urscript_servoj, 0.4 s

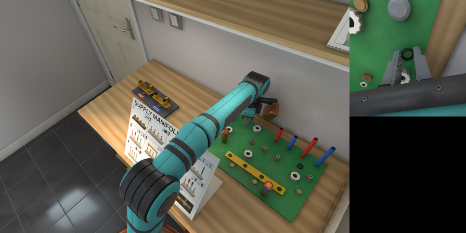R joints -8 18 85 0 77 70, 824 114 37, 0 0 -100, 88 47 0, 21. Base. Camera 269 -177 833, 32 54 -78, 76 -64 -13
servoj([-0.1483, 0.3067, 1.4880, -0.0004, 1.3431, 1.2286])
rq_move(207)
set_base([0.000, 0.000, 0.0000])

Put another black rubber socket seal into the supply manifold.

servoj([-0.2348, 0.2745, 1.4522, -0.0007, 1.4120, 1.3145])
rq_move(226)
set_base([0.000, 0.000, -0.0001])
